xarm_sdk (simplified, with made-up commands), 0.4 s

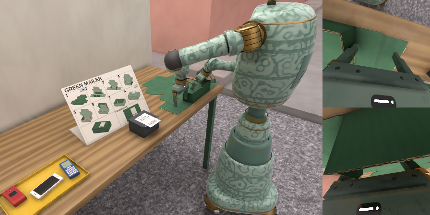R 461 -99 18, 49 1 -87, -3 100 0, 109. L 403 183 39, 0 0 -100, -1 100 0, 100. Base. Camera -295 1218 764, 54 -66 -53, -78 -63 -2
right.set_servo_cartesian([461.4, -99.1, 17.9, -180.0, 29.2, -178.5])
right.set_gripper_position(846)
left.set_servo_cartesian([402.9, 182.5, 39.3, 179.9, -0.2, -179.2])
left.set_gripper_position(771)
base.move(0.0, 0.0, 0.0)

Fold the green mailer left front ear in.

right.set_servo_cartesian([463.3, -99.6, 7.6, -179.8, 29.4, -178.6])
right.set_gripper_position(848)
left.set_servo_cartesian([385.7, 121.5, 38.6, 180.0, 0.3, -179.1])
left.set_gripper_position(773)
base.move(0.1, 0.0, 0.0)
